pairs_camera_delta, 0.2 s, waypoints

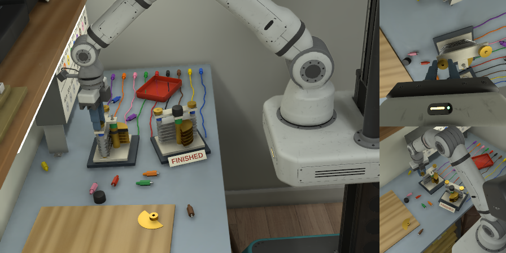R -260 -11 1554, 7 85 53, 20 -53 82, 26. Base. Camera 924, -6 -85 -52

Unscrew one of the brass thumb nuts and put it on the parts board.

position x=+0 y=+1 z=+0 rotation rx=+0.0 ry=+0.0 rz=+0.1 grip=-26 | base forward=+0 left=+0 turn_left=+0.0
